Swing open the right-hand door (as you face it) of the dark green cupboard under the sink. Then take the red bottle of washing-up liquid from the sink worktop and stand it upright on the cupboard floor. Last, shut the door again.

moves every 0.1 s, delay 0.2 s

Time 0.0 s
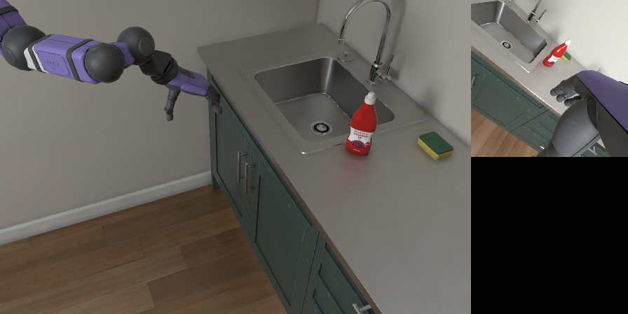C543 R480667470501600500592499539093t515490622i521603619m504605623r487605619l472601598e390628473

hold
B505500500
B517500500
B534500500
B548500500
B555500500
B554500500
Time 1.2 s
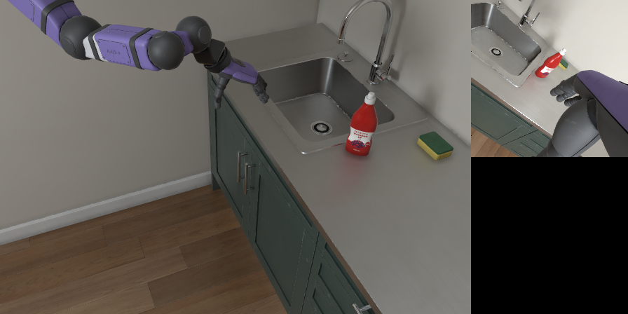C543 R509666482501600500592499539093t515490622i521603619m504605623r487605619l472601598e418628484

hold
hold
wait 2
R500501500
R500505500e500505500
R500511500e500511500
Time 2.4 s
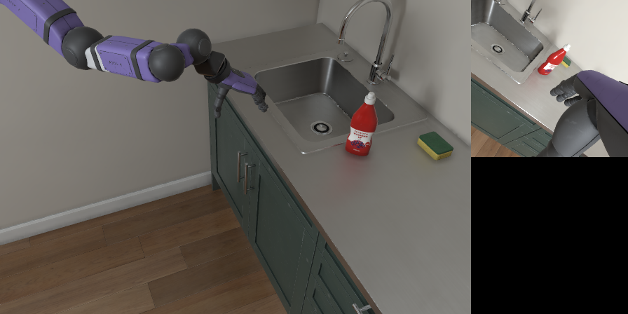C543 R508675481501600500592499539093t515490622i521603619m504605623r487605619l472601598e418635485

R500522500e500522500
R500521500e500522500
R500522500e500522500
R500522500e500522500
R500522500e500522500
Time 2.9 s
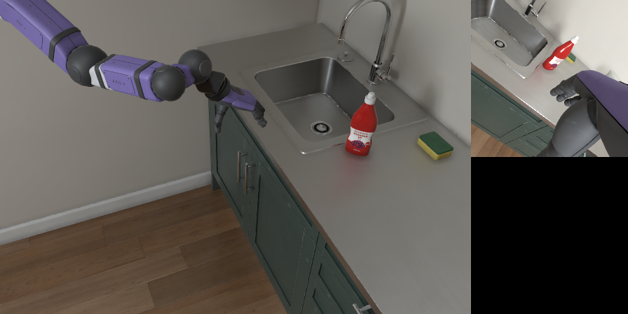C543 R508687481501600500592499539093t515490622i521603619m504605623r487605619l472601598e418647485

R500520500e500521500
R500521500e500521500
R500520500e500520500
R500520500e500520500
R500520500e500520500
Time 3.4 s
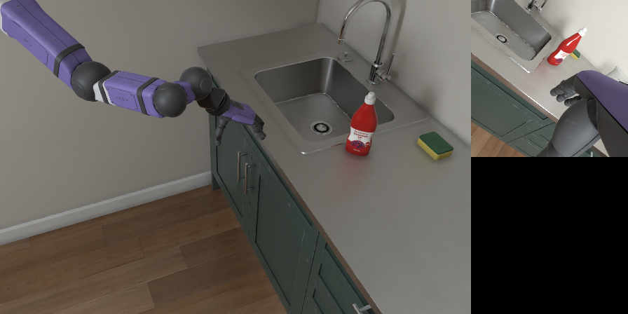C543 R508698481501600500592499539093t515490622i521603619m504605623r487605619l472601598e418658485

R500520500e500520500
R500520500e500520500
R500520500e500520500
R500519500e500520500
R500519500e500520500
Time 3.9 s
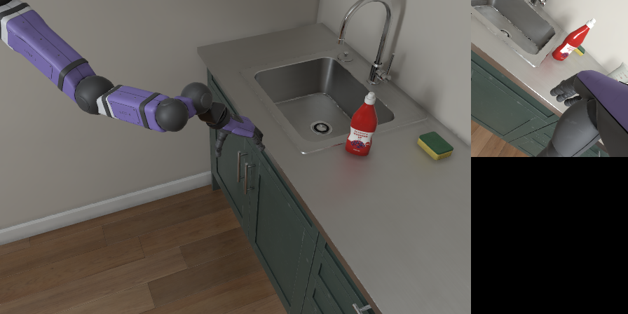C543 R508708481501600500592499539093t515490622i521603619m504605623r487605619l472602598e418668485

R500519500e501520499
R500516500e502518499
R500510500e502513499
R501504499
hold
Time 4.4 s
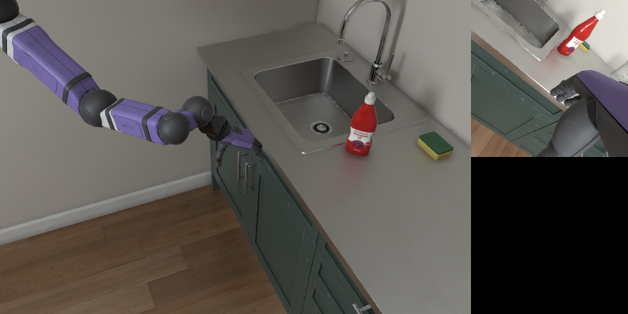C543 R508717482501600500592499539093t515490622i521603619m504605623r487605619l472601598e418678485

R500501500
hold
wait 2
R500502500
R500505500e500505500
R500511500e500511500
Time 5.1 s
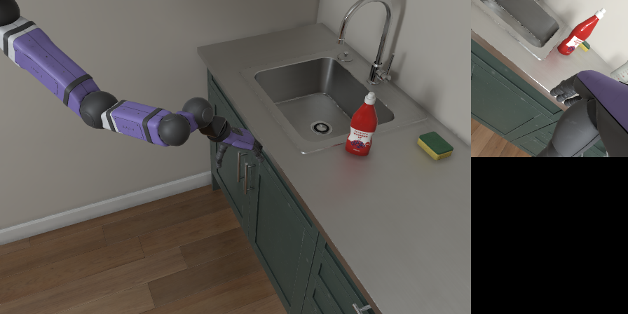C543 R508718481501600500592499539093t515490622i521603619m504605623r487605619l472602598e418679485

R500516500e500517500
R500521500e500521500
R500526500e499525501
R499529500e498527501
R500526500e499525501
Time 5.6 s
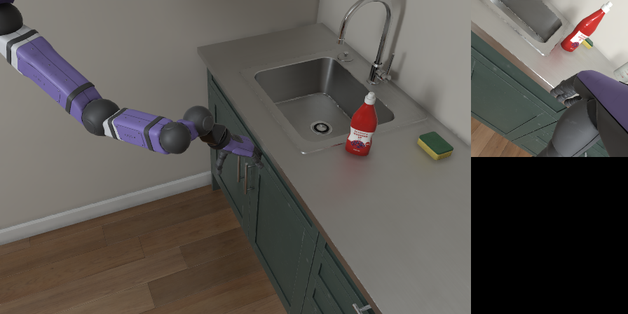C543 R509725481501600500592499539093t515490622i521603619m504605623r487605619l472602598e418685485

R500523500e500523500
R501521500e500522500
R500522500e500522500
R500523500e500523500
R500524500e500523500
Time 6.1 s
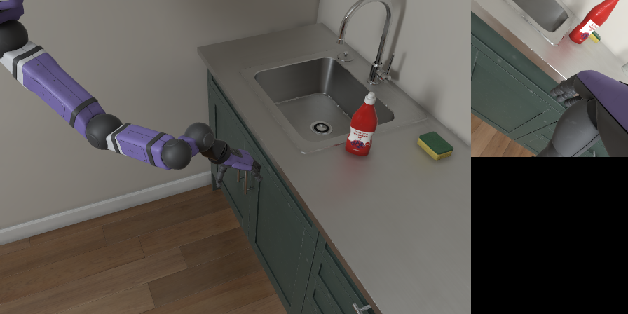C543 R508737481501600500592499539093t515490622i521603619m504605623r487605619l472601598e418698485

R500522500e500522500
R500521500e500521500
R500520500e500521500
R500521500e500521500
R500521500e500521500
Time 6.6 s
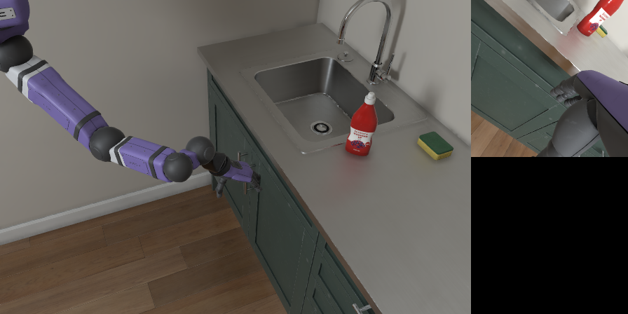C543 R508749481501600500592499539093t515490622i521603619m504605623r487605619l472602598e418709485

R500521500e500521500
R500521500e500521500
R500521500e500521500
R500521500e500521500
R500520500e500521500
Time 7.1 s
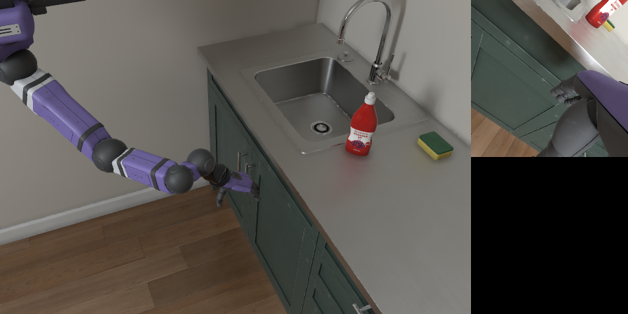C543 R508759481501600500592499539093t515490622i521603619m504605623r487605619l472601598e418720485

R500518500e501519499
R500513500e502516498
R500507500
hold
hold
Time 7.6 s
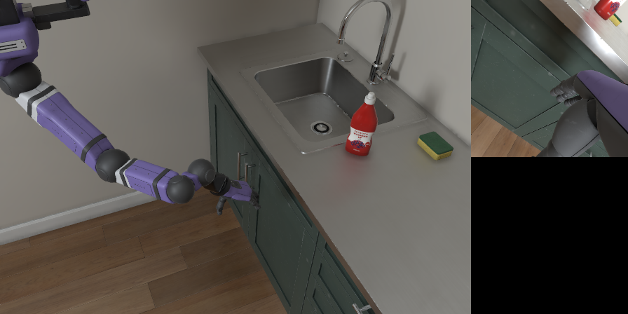C543 R508769481501600500592499539093t515490622i521603619m504605623r487605619l472601598e418730485

R500501500
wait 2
R502504505501503499500t500505500i500496501m500495500r500495500l500497502
R505508510502506499500t500512500i500489503m500488500r500488500l500492504
R506512519504510498500i500490503m500488500l500491504
R508513524505513497500t500511500m500488500r500489500l501492504
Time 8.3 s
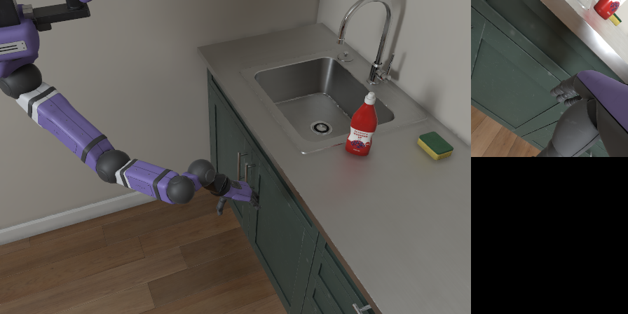C543 R509769482501600500593499538093t515491622i521603619m504604623r487605620l472601599e418731485

R507514528506515496500t500512500i500491502m500488500r500489500l501494503
R505514530507516496500t500511500i500489501m500488500r500489500l500495502
R503513531508516495500t500509500i500488501m500488500r500489500l500491503
R501511531508515495500t500506500i500489500m500493500r500490500l500490503
R498510531508515496500t500505500i500492500m500495500r500495500l500491502
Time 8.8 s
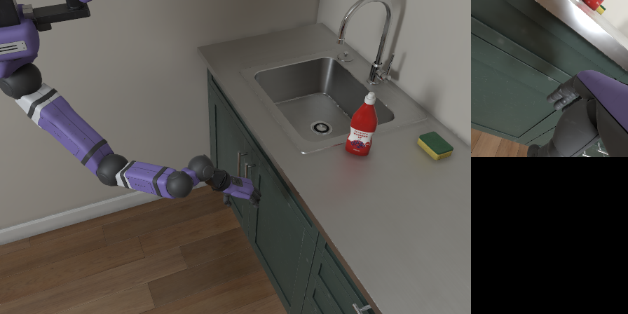C543 R512775492506600508598493519066t515507622i521590623m504587623r488588620l472590604e413745496

R496508531509515497500t500505500i500498500m500496500r500496500l500496501
R494508531510515497500t500501500i500499500m500499500l500497501
R492507531510515497500t501506498i500493499m500495499
R491507532511514497500t500499500i500498500m500499500
R491507532512513497500t500501500i500498500m500499500
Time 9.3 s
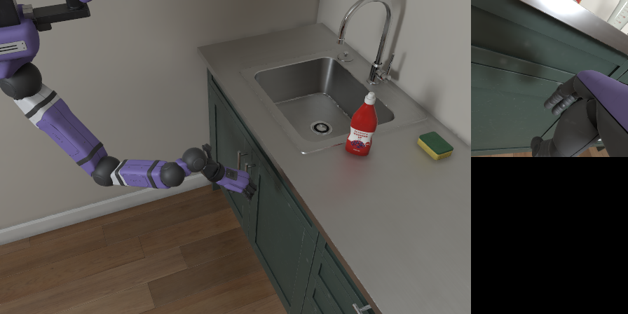C543 R512779509516597520598486490045t515517622i521577623m504576623r488577620l472579607e402760509

R491508532513513498500t501513497i500494499m500497499
R492510532513512498500t500502500i500501500m500501500
R494514535513511499500
R496518535513511499500
R500522536513511499500
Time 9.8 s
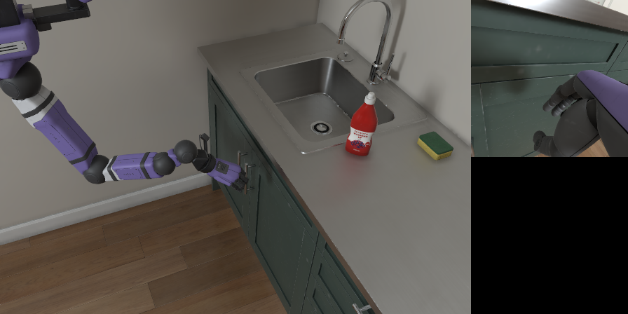C543 R507783527528589536592487462031t516526620i521570622m504573622r488576620l472578607e390769521

R501525534512510499500
R502523526509507500500
R501517517505505500500
R502508507
R501503503
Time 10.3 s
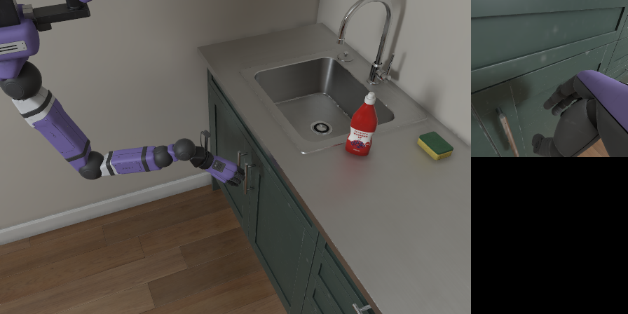C543 R507794544535580549584496445039t515521622i521575623m504575623r488576620l472578607e383772529

hold
hold
hold
R503506505501500500500t500504500i500495500m500495500r500494500l500494501
R507514510
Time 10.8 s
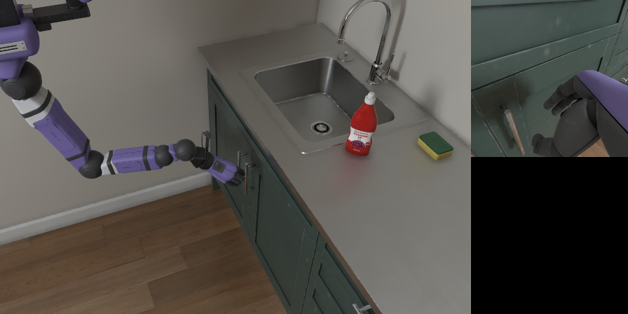C543 R507796546537579549582497443039t515521622i521575623m504575623r488576620l472578607e382772530

R512525517502501500500t500504500i500495500m500495500
R516531520502502500500t500503500m500499500
R517534522t501513497i500493499m500497499
R516531521501502500500t500502500i500498500m500499500
R513527518501502500500t500509497i500494499m500496499
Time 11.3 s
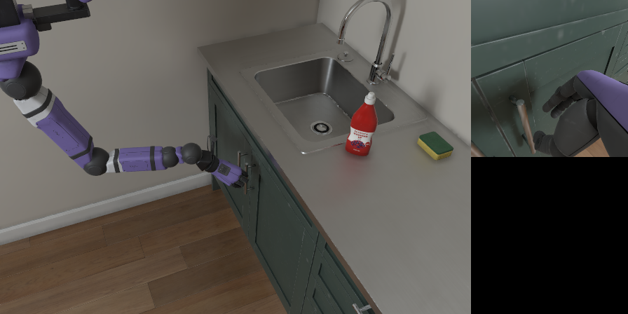C543 R513806553537578551582499442030t515525622i521569623m504570623r488570620l472572608e386771532

R509521514501502500500t499499501i500499500m500497500r500495500
R507515509t499501501i500497500m500496500r500494500l501499500
R505510506m500497501r500494500
R503505503t500502501i500498500m500497501r500494500
Rt500503501i500497500m500496501r500494500
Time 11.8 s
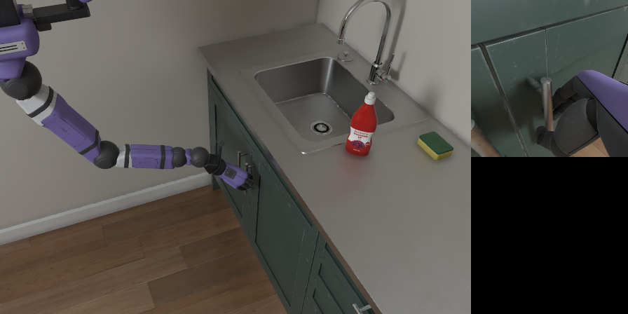C543 R518818561538577551580500440018t515531621i521564623m504565622r488565620l472571608e394767536

Rt500504500i500497500m500495500r500494500
R500500500t500504500i500497500m500494500r500494500l500504500
Rt500504500i500497500m500494500r500494500
Rt500504500i500495499m500494500r500494500
Rt500504500i500495499m500500499l500502500
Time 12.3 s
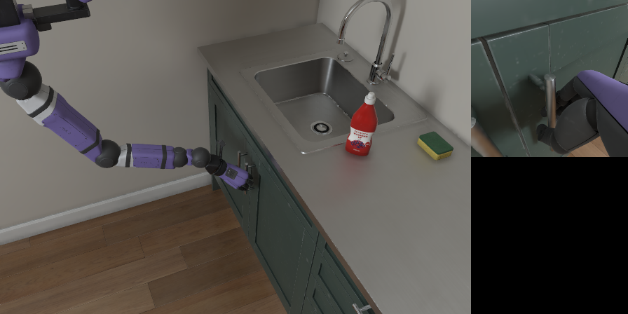C543 R519818561538577551580500440009t515536622i521560622m504559623r488557620l473572608e395766537

Rt500504500i500495499
Rt500500499i500496499
Rt501510496i499495499m500492498r500498499
Rt502517492i499492497m500489497l500499500
R496500498t502518492i499492497
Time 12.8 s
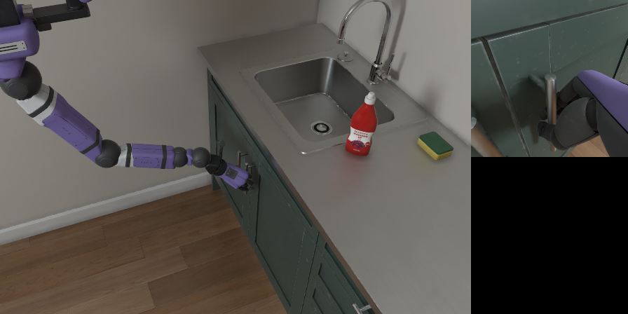C543 R519818561538577551580500440003t515539622i521555621m504559623r488552620l473575608e395766537

R491500496500499501500t502520490i500490496m501490496r500499500
R482500490500498501500t502523488i499489496m501488495l500497500
R472500483500496500500t503525485i499486494m502486493
R462501475500495500500t504528483i499485494m501485493r500499500l500497500
R455501468500494500500t505531480i500482492m501485492l500497500
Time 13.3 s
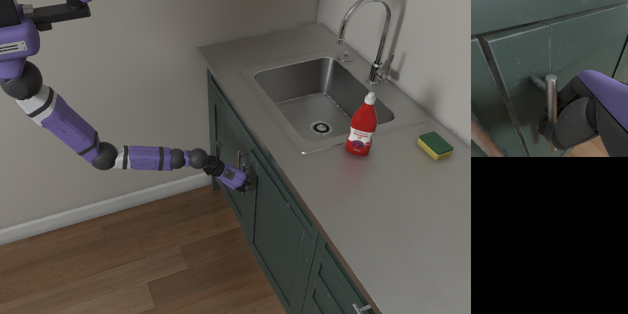C543 R516818560537577552581500441000t516542621i521552620m504557624r487551619l472573608e392768536

R453500463501494500500m500486493l500496500
R453501460501495500500i502482492r501494497
R455501457501496501500t505532480m503486493l501497500
R458501456501496501500m503485493l501497500
R460500453501497500500
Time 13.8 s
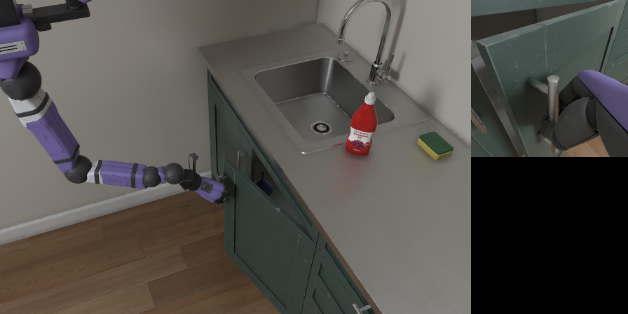C543 R493818543532577555586499450000t515543620i521551620m503555623r487550619l472567608e371776528

R463500452501497500500t506534478m500487494
R465501450i498482491l500498500
R469501449501498501500
R472500447m498489495
R475500446501499501500m497488494l501498500
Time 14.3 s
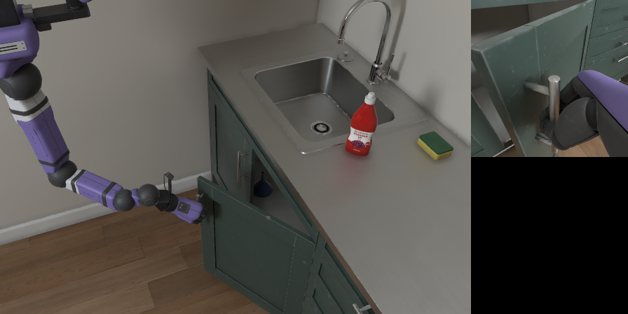C543 R474818519530577556589499454000t516544620i521551620m508552623r487550619l472564608e358778524

R477500444501499501500t506534478
R480501443501498501500t506534478m499487493
R483501443i498481491l500498500
R486501443501499501500
R490500442501499501500m498488494l500498500
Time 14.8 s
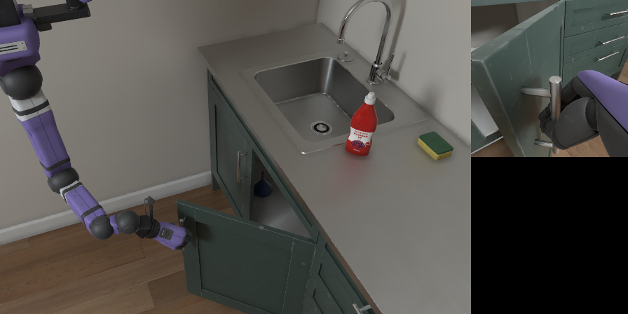C543 R464818494529577557590499455000t515545620i522551620m504552623r486552620l472563608e361777516

R492500441l501498500
R496500440t505534478l501498500
R499500441t506534478l501497500
R502500443500501501500l501496499
R504500447500502501500
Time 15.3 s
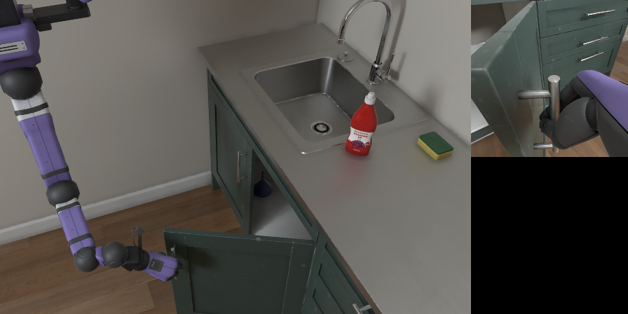C543 R459818464528577557590500457000t515544620i521551620m508551623r486552620l472560608e368770494

R504500456501503501500
R505500464501504501500l500502500
R504501471500504501500r503490496l500503501
R503501477499504501500
R503501482500504501500t502518491i499490496m497494497r501494498l500501500
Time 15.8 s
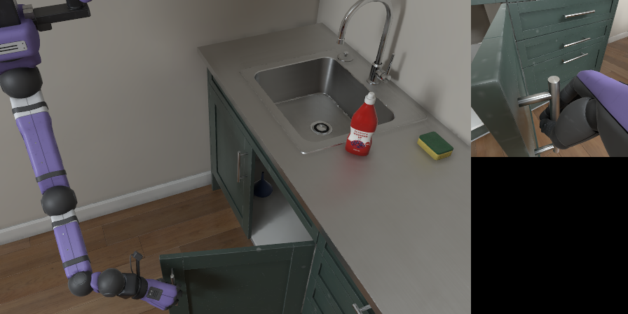C543 R462818440529577557589500454000t515544620i521551620m508551623r486553620l473556607e375755472

R502501485t500499500i500499500m500499500r499499500l500498499
R502500487500503500500t500498500i500501500m501501500r499501499l500500499
R501501490t501497500i501502501m502502500r500504500l500501500
R500502494500502501500t500497500i500503501m501504500r500504500l500504500
R502501495t500493500i500507502m501508500r500507499l500509501
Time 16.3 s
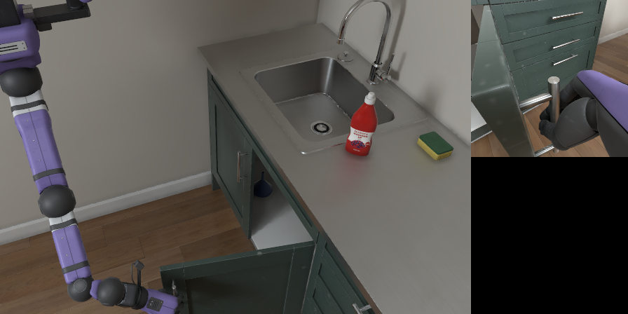C543 R464818429532577555586500450000t515542621i521553621m509553624r486556621l472558607e379746463

R502501496t500484501i500514502m499519500r501517500l498516501
Rt500483501i500517502m499514499r501512499l500515500
Ri500513501m498510499r502507499l501509500
Rm496504498r501503499
Rm497502499
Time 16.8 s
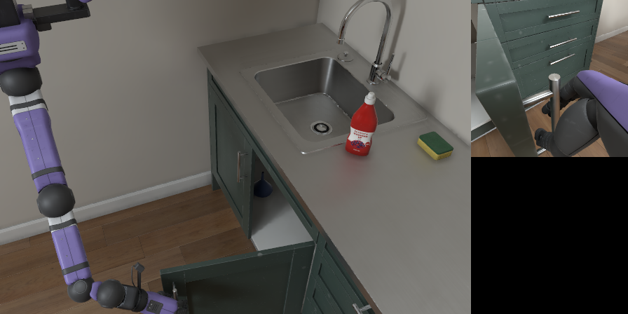C543 R464819428532577555586501449029t515526622i521569624m508570624r487571621l471574608e380741460

Rm497501499
R500499499t500503500i500496500m499496500r500497500l500496500
R498493495t500507499i500493499m499499500
R495485488500501499500t501516496i500489498m500497499
R492478482499502499500t500501500i500499500m500499500
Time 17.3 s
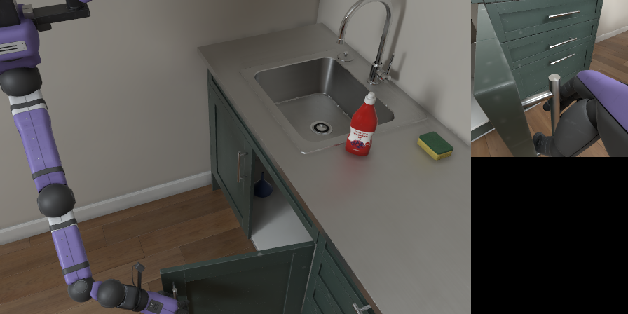C543 R464818428532577555586501449033t515524622i521571623m504571623r487572620l473574608e380741460

R491474480499502500500t500499500i500501500
R491469475498505500500t500490502i500508501m500504501r500504500l500504500
R492464470497508499500t500495501i500504500m500502500r500502500l500502500
R495463473496511498500t500487501i500512500m500510500r500510500l500510499
R500463480495513498500t500480501i500519500m500517500r500518500l500515497
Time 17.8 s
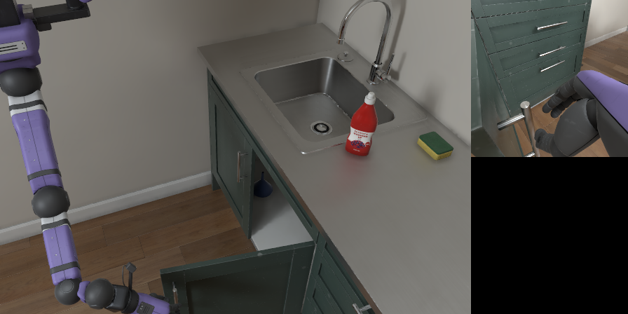C543 R461805417536578551583498444029t515526621i521569623m504571623r487572620l472574608e376743460

R508465490495516497500t500479500i500522499m500520500r500521500l500519495
R512467497496517496500t500483500m500516500r500516499
R514470506496517494500
R515472511496518494500l500503499
R515475520497518494500i500501500r500501500
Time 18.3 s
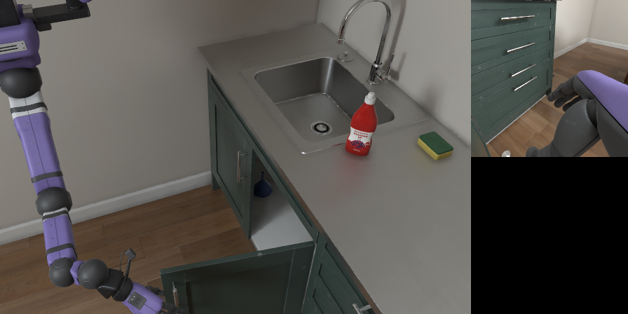C543 R463788410551579534566490425076t515503622i521593622m504593623r487594620l472593603e373754470

R514477526498518493500
R511480531499517493500
R508484536500516493500
R505489538500514494500
R502493538501512494500
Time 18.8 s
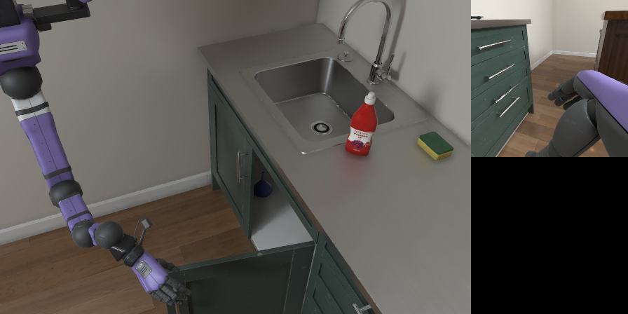C543 R470775421567574513538482409080t515500622i521594622m504595623r487596619l472595602e372768492

R499496537502511494500
R497497535503510495500
R496499535503510495500
R495499534503509495500
R493500534503508496500
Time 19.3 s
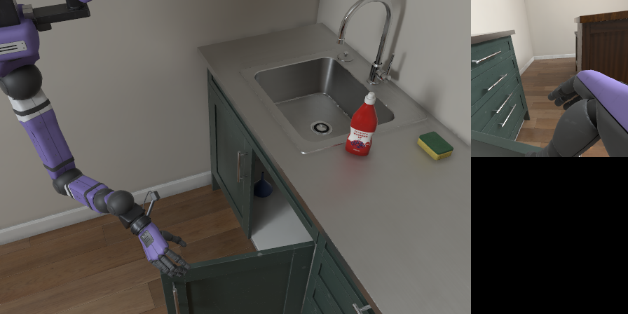C543 R470772439575566501518482403080t515500622i521594622m504595623r487596619l472595602e366776513

R492500533503508496500
R492501533503508496500
R492501533504508496500
R491500533504508497500
R490500533504508497500
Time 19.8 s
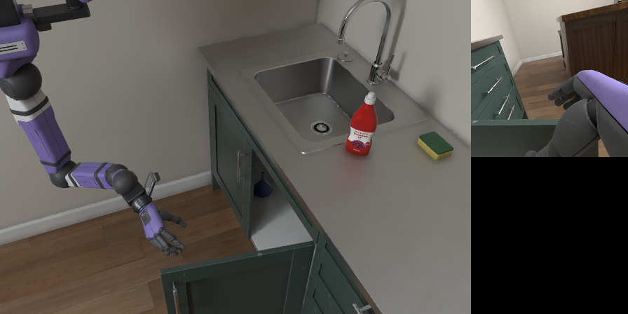C543 R467772455579561494504486401080t515500622i521594622m504595623r487596619l472595602e359778524

R490501533504508498500
R489502532504507498500
R491502526503505499500
R493502518503504500500
R496501509
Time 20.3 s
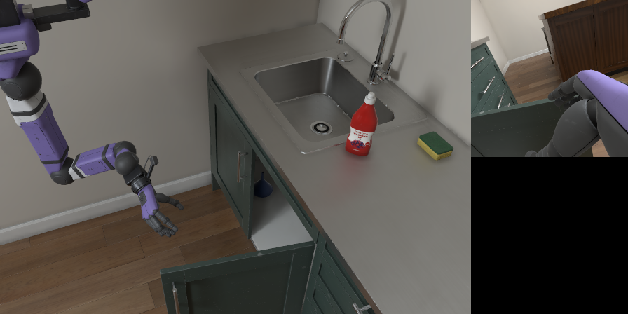C543 R461772473581557487489494401080t515500622i521594622m504595623r487596619l472595602e358778528

R500500503
hold
hold
hold
hold
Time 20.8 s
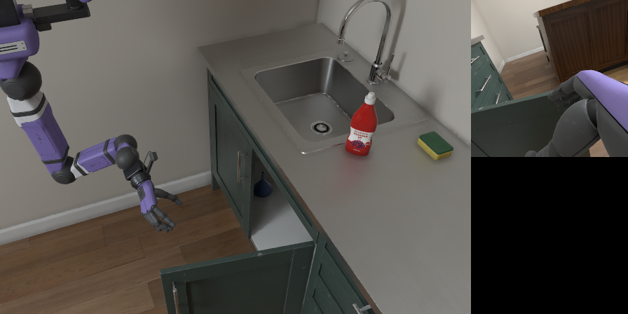C543 R459773476580558486486496401080t515500622i521594622m504595623r487596619l472595602e359778528

hold
R500498500
R500495500e500495500
R500491500e499490500
R500487500e498485500
R500483500e499482500
R500478500e500479500
